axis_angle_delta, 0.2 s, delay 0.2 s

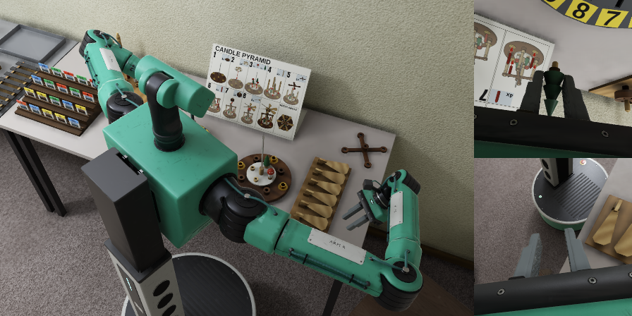R 412 -381 189, -59 36 -72, 53 85 0, 30. L 466 413 108, 50 41 -77, -63 77 0, 24. Base. Camera -389 -718 1473, 44 46 -77, 72 -70 -1

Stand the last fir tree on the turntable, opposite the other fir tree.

right position: 0.0 -0.1 0.0
left position: -0.8 -4.5 0.0; rotation: -0.02 0.11 -0.99 0.9; gripper: 0.0
base: 0.0 0.0 0.0
